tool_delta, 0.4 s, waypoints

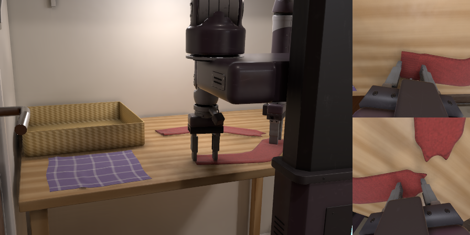R 338 365 1257, 0 100 0, 42 0 91, 50. L 85 365 1070, 0 100 1, 99 0 13, 50. Base. Camera 379, 0 23 97, 100 -1 0

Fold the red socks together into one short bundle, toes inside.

R500494503500500501490 L500506502500500499490 B500500499
